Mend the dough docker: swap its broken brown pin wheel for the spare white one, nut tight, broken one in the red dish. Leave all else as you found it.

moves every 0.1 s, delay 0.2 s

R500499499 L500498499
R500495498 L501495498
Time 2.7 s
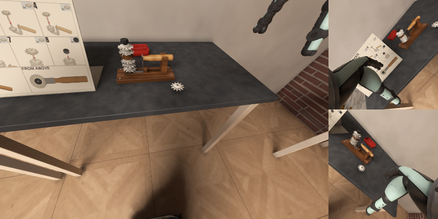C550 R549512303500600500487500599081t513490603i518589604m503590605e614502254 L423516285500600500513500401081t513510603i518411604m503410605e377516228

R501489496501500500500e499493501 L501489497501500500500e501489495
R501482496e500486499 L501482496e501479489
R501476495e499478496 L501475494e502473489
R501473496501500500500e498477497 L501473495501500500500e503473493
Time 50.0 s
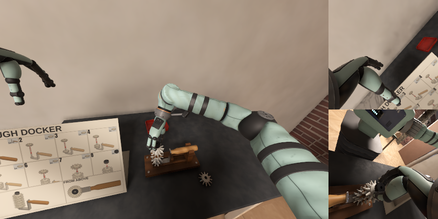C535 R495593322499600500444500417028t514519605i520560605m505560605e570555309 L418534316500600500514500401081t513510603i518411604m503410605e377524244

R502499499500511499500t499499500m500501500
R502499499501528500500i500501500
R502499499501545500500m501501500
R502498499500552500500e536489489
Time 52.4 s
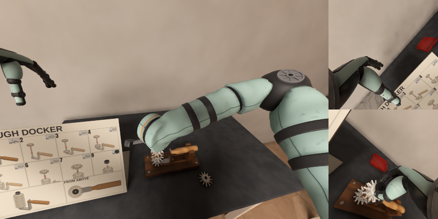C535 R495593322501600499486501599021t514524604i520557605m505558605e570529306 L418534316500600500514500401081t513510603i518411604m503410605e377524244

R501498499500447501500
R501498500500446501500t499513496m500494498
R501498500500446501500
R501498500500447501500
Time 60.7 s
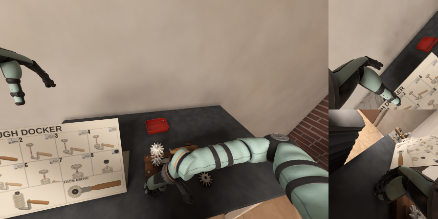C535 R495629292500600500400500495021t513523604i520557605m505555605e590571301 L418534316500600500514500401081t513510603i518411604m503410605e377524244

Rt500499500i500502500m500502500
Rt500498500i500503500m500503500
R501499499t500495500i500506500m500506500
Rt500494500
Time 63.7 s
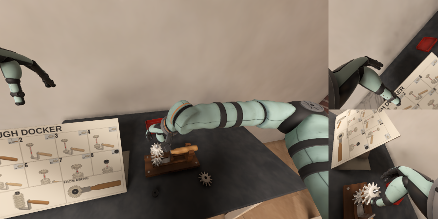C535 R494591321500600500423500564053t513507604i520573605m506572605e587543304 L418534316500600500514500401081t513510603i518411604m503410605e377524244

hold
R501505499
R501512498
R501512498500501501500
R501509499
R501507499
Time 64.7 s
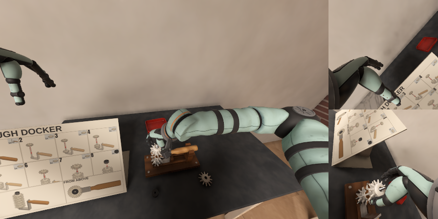C535 R495597321500600500424500565053t513507604i520573605m506572605e587548304 L418534316500600500514500401081t513510603i518411604m503410605e377524244

Rt500504500i500497500m500497500
Rt500510500i500491500m500492500
Rt500513500i500487500m500488500
Rt500512500i500488500m500488500
Rt500504500i500494500m500494500
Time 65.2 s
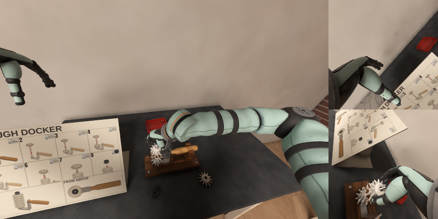C535 R495598321500600500424500565039t513514605i520565605m506566605e587548304 L418534316500600500514500401081t513510603i518411604m503410605e377524244

Rt500507499i499497499m500497499
Rt500509498i499497499m499496498
Rt500510498i499496499m499495498
Rt501510498i500495500
hold
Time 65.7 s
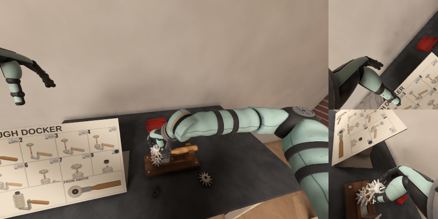C535 R495597321500600500424500565031t513518604i520560605m506562605e587548304 L418534316500600500514500401081t513510603i518411604m503410605e377524244

Rt501512497i500494499m500493498
Rt501513497i500493498m500492498
Rt501515497m500491498
R500497499
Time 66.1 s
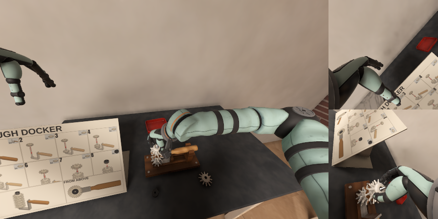C535 R495597321500600500424500565030t513518604i520560605m506562605e587548304 L418534316500600500514500401081t513510603i518411604m503410605e377524244

R500487499t501517496i499492498m499490497
R502476498500499500500t501518495i499491498m499489497
R507469492500496500500t501520495
R512468486501491500500
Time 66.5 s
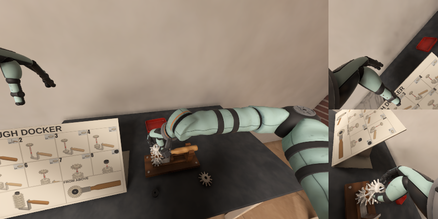C535 R494594321500600500424500565029t513518604i520559605m506562605e587544304 L418534316500600500514500401081t513510603i518411604m503410605e377524244

R523482476500487500500t501522494i500490498m498487496
R532500467500484499500
R535512464500483499500t502523493i499489497
R533519466499483500500
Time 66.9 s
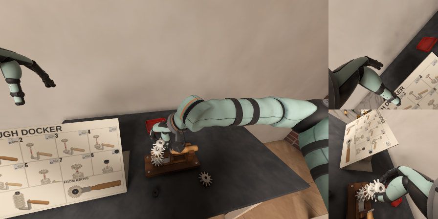C535 R502585313500600501415499552029t513519604i519559605m506562606e599540297 L418534316500600500514500401081t513510603i518411604m503410605e377524244

R527529472499483500500
R520539477499483499500
R514545484499483499500
R510547489500483500500
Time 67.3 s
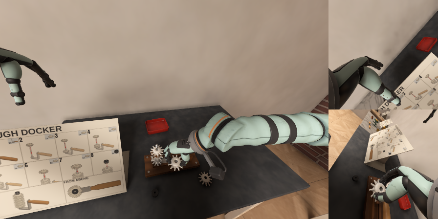C535 R515596300500600501404499528029t513519605i518559605m506561606e611547288 L418534316500600500514500401081t513510603i518411604m503410605e376524244

R507546493500484500500
R504543496500486500500
R502533497500489500500
R501522498500493499500
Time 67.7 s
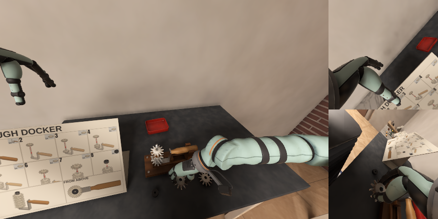C535 R519617296500600500400500503028t513519605i518559605m506561606e613560287 L418534316500600500514500401081t513510603i518411604m503410605e377524244

R500513499
R500508499
Rt501516496i501494499m500492497
Rt500502499i501503500m500500499
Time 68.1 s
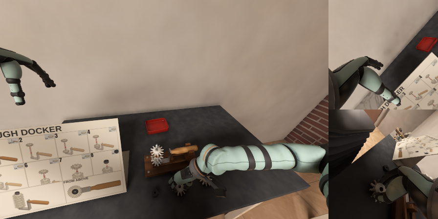C535 R519627295501600500400501495028t513519605i518559605m506561606e611565287 L418534316500600500514500401081t513510603i518411604m503410605e377524244

R500499499t500492500i502509500m500506499
Rt500490500i501510500m499507499
Rt500490500i501509500m499507500
Rt500495500i500503500m500503500
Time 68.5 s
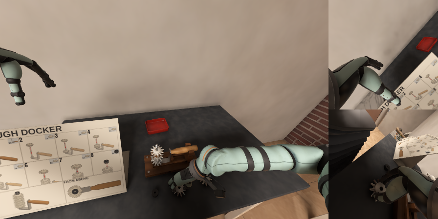C535 R519628295501600500400501495035t513516604i520564605m506565605e611565287 L418534316500600500514500401081t513510603i518411604m503410605e377524244

Rt500499500
hold
hold
R500485499500502500500t500496500i500504500m500504500
R500471499500506500500
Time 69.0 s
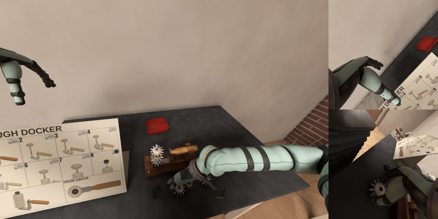C535 R519628295501600500400501495047t513510604i520569605m506569605e611565287 L418534316500600500514500401081t513510603i518411604m503410605e377524244

R499464500500511501500i500503500m500503500
R497462502500515501500
R494462505500517500500
R492463508500518500500
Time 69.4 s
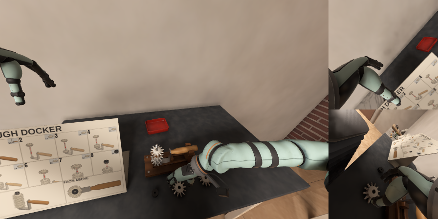C535 R518615296500600500400500507053t513506604i520572605m506573605e613556287 L418534316500600500514500401081t513510603i518411604m503410605e377524244

R489464511500518500500
R486467513500517500500
R482470517500517500500
R480474520500517501500
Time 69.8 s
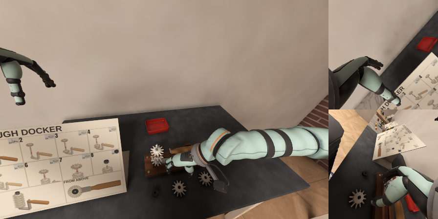C535 R514599301500600500406500534054t513506604i520572605m506573605e609548291 L418534316500600500514500401081t513510603i518411604m503410605e377524244

R478478522500517501500
R477480523500518500500
R476483524501518500500
R476489524501517500500
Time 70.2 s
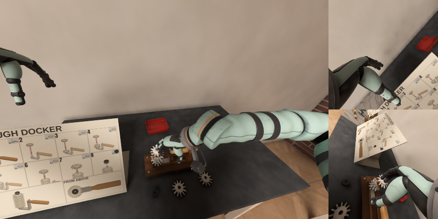C535 R505589310500600499419500558054t513506604i520572605m506573605e597542299 L418534316500600500514500401081t513510603i518411604m503410605e377524244

R481505519501517500500
R487520513501516500500
R493522507501510501500
R499518501501505501500
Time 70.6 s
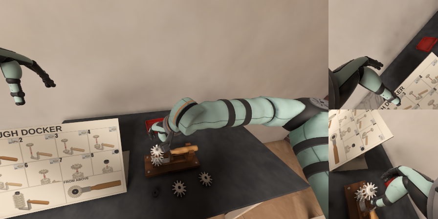C535 R496588320500600500437501578054t513506604i520572605m506573605e584541305 L418534316500600500514500401081t513510603i518411604m503410605e377524244

R502510499
hold
hold
hold
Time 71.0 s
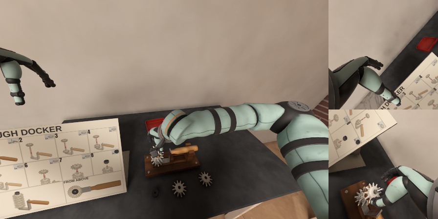C535 R494595321499600500443499582054t513506604i520572605m506573605e583544306 L418534316500600500514500401081t513510603i518411604m503410605e377524244

R500499499
hold
R501499499
hold
hold
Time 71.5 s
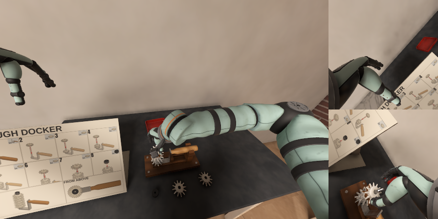C535 R494595321499600500443499582054t513506604i520572605m506573605e583545306 L418534316500600500514500401081t513510603i518411604m503410605e377524244

R502505499
R502512500499499499500
R501512500
R501509499500500500500
R501507499
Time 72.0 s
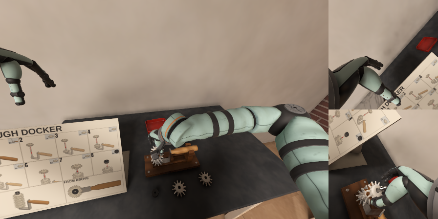C535 R495599321501600499442501582054t513506604i520572605m506573605e583547306 L418534316500600500514500401081t513510603i518411604m503410605e377524244

R501506499
hold
hold
Rt500504500i500497500m500497500
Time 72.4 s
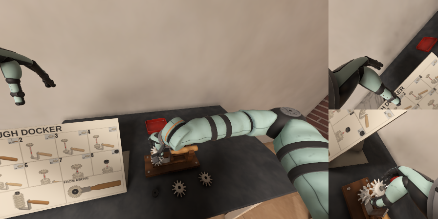C535 R495602321500600499442501582054t513506604i520572605m506573605e583550306 L418534316500600500514500401081t513510603i518411604m503410605e377524244

Rt500509500i500492500m500492500
Rt500513500i500488500m500488500
Rt500512500i500488500m500488500
Rt500510500i500490500m500489500
Rt500504499i500498499m500498499
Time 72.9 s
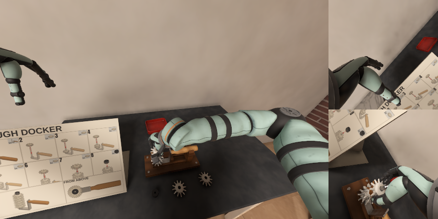C535 R495602321500600500442501582036t513515605i520564605m506564605e583549306 L418534316500600500514500401081t513510603i518411604m503410605e377524244

Rt500504499
Rt500510498i499495499m499494498
Rt501511498
Rt501512498i500493500m499492499
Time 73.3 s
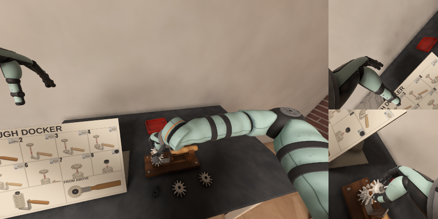C535 R495602321500600500442501582031t513517604i520560605m506562605e583549306 L418534316500600500514500401081t513510603i518411604m503410605e377524244

Rt501513498i500494499
Rt501514497i500493498
Rt501515497m499491497
R501498499t501516496i500492498
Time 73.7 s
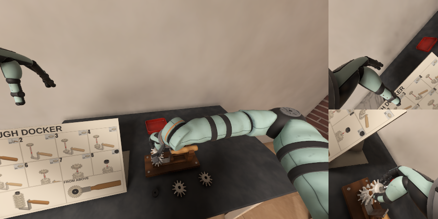C535 R495602322500600500442500582030t513518605i520559606m506561606e583549306 L418534316500600500514500401081t513510603i518411604m503410605e377524244

R501488499t501517496i499491498m499490497
R501475499t501518496
R501464499500499500500t501519495i499490498m499489497
R501460501500496500500t501521494m499489496
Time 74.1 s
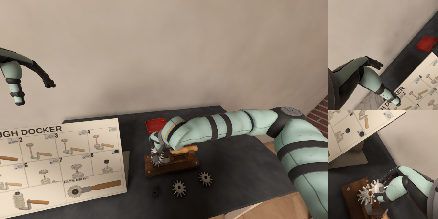C535 R495599321500600500442501582029t513518605i519559605m506561606e583546306 L418534316500600500514500401081t513510603i518411604m503410605e377524244

R500470511500490500500
R500485522500485500500t502523493i500489497m499487495
R500497528500483501500
R500504530500483501500
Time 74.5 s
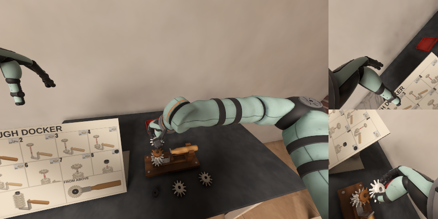C535 R494585325501600500434501575029t513518605i519559606m505561606e585541305 L418534316500600500514500401081t513510603i518411604m503410605e377524244

R500507529501483500500
R500510527501483500500
R500515524501482501500
R500520520501482501500
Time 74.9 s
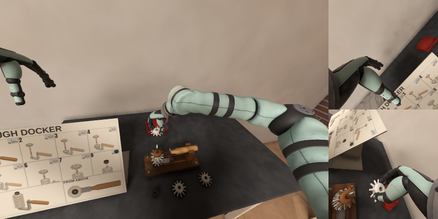C535 R494587338501600499416501555029t513518605i519559606m506561606e584549305 L418534316500600500514500401081t513510603i518411604m503410605e377524244

R500525516501483500500
R501527512501483500500
R501528509501482500500
R500528506501482501500
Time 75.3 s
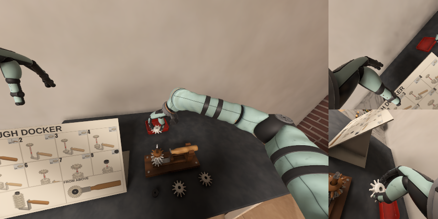C535 R494598347500600499405501530029t513518605i519559606m506561606e579560307 L418534316500600500514500401081t513510603i518411604m503410605e377524244

R500529504501483501500
R500529503501483500500
R501530502501483500500
R501529500501483500500
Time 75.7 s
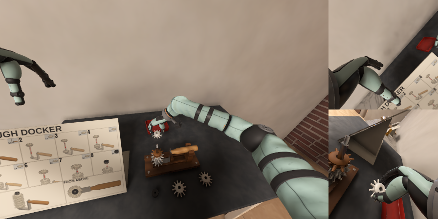C535 R494612350500600499400500503029t513518605i519559606m506561606e573570307 L418534316500600500514500401081t513510603i518411604m503410605e377524244

R501524499501487500500
R500519499500491500500
R500513499
R501508499501499499500
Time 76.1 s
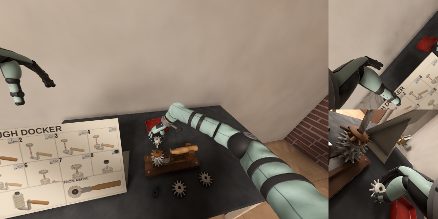C535 R494624351499600500402499480029t513518605i519559606m506561606e566577306 L418534316500600500514500401081t513510603i518411604m503410605e377524244

Rt501516496i500493498m499492497
R501499499t500502499i501503499m500501498
Rt500493500i501509500m500507499
Rt500491500i501510500m500508500
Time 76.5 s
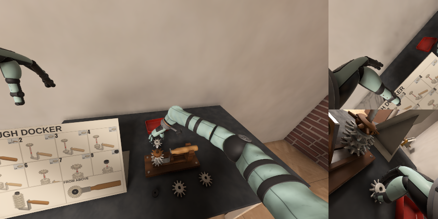C535 R494628351500600500403500478029t513518605i519559605m506561606e565578306 L418534316500600500514500401081t513510603i518411604m503410605e377524244

Rt500490500i501509500m499507500
Rt500495500i500504500m500503500
Rt500499500i500501500
Ri500499500
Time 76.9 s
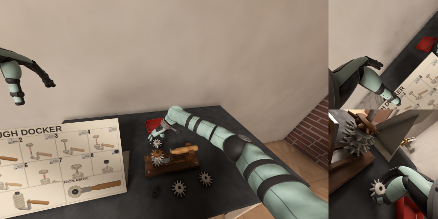C535 R494628351500600500403500478046t513510604i520569605m505569605e565578306 L418534316500600500514500401081t513510603i518411604m503410605e377524244

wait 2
R501488499500503501500t500494500i500505500m500505500
R501478498500506500500i500506500e509487503
R501477498500511500500
R501478498500515500500
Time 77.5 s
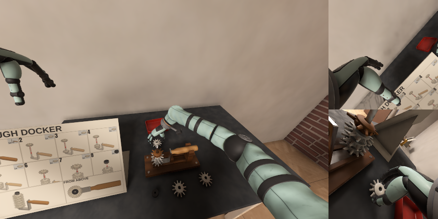C535 R494624351500600500402500481051t513508605i520571605m506571605e568575306 L418534316500600500514500401081t513510603i518411604m503410605e377524244

R502479498500517500500
R502480497500518501500
R501480496500517501500
R501480495499517500500
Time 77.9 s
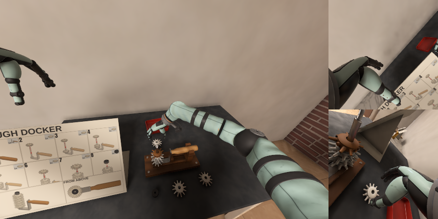C535 R494615351500600500400500505057t513504604i520575605m506574605e575569306 L418534316500600500514500401081t513510603i518411604m503410605e377524244

R501480495499517500500
R501480494500518500500
R501480493500518500500
R501481492500517501500
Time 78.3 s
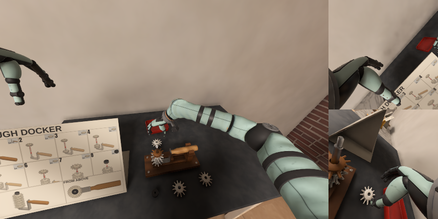C535 R494607349500600500405500531057t513504604i520575605m506574605e580562306 L418534316500600500514500401081t513510603i518411604m503410605e377524244

R501481490500517501500
R501482489499517500500
R501483488499518499500
R501484488500518499500
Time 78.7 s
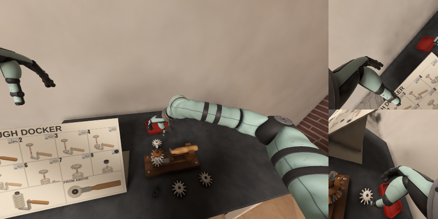C535 R494599345499600500417499556057t513504604i520575605m506574605e583554306 L418534316500600500514500401081t513510603i518411604m503410605e377524244

R501485486500517500500
R501486485499517500500
R501486484499518500500
R501488483500518500500
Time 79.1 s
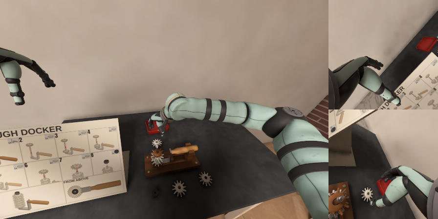C535 R494593340500600500435500576057t513504604i520575605m506574605e582546306 L418534316500600500514500401081t513510603i518411604m503410605e377524244

R501488483500517500500
R501489483500517500500
R501490482499518500500
R501491482499518500500
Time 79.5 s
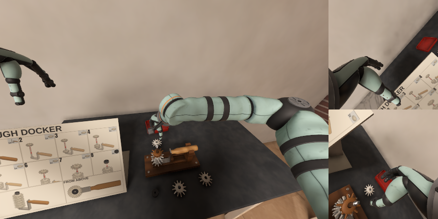C535 R494588333499600500458499591057t513504604i520575605m506574605e579538306 L418534316500600500514500401081t513510603i518411604m503410605e377524244

R502495482500517499500
R502500482500517499500
R501507486500518500500
R501514490500517500500
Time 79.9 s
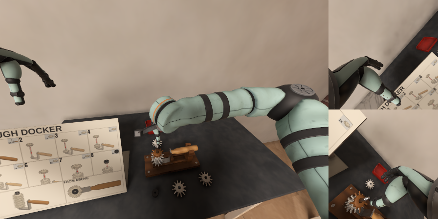C535 R495586325500600500484500599057t513504604i520575605m506574605e572530306 L418534316500600500514500401081t513510603i518411604m503410605e377524244

R501519495500515500500
R501522498500511500500
R501521498499506500500
R501517498
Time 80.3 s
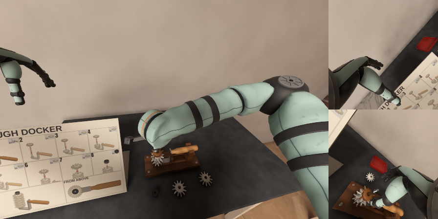C535 R495593322499600500508500600057t513504604i520575605m506574605e564529307 L418534316500600500514500401081t513510603i518411604m503410605e377524244

R501508499
R501502499
hold
hold
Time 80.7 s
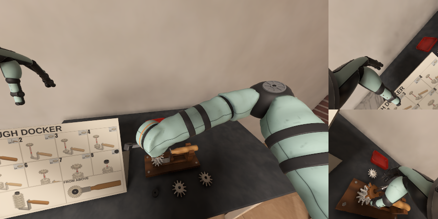C535 R495599322499600500512501599057t513504604i520575605m506574605e563532307 L418534316500600500514500401081t513510603i518411604m503410605e377524244

hold
hold
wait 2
R502505500501500499500
R502512500501501499500
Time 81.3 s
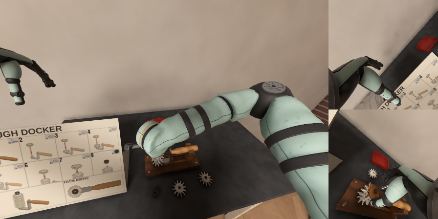C535 R495600322499600499512501599057t513504604i520575605m506574605e563532307 L418534316500600500514500401081t513510603i518411604m503410605e377524244

R502513500
R502511500
R501508499
R501505498
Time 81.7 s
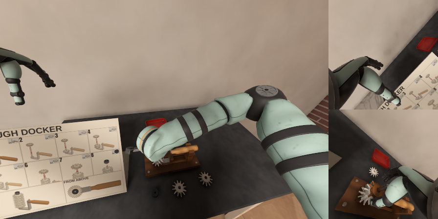C535 R495605322500600500513500599057t513504604i520575605m506574605e562536308 L418534316500600500514500401081t513510603i518411604m503410605e377524244

R501503499
R501500499
hold
Rt500503500i500497500m500497500
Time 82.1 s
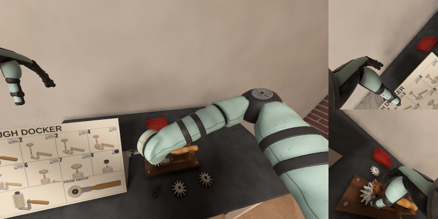C535 R495607322500600500512500599057t513504604i520575605m506574605e561537309 L418534316500600500514500401081t513510603i518411604m503410605e377524244

Rt500509500i500491500m500492500
Rt500513500i500488500m500488500
Rt500512500i500488500m500488500
Rt500511500i500488500m500488500
Rt500500499i499500500m499500500
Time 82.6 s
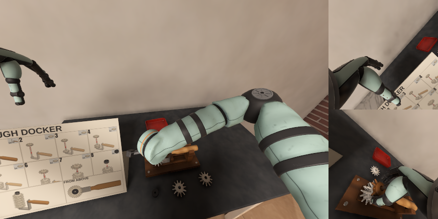C535 R495607322500600500512500599040t513513605i520565605m506565605e562537309 L418534316500600500514500401081t513510603i518411604m503410605e377524244

Rt500504499i499501500m499500499
Rt500505499
Rt500508499i500496499m500496499
hold
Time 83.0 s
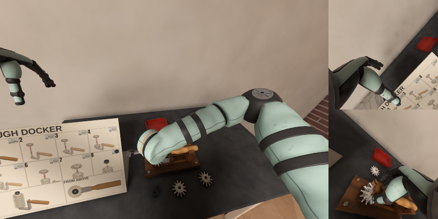C535 R495607322500600500512500599036t513514604i520563606m505564605e562537309 L418534316500600500514500401081t513510603i518411604m503410605e377524244

Rt499506499
hold
Rt499505500i500498500
hold
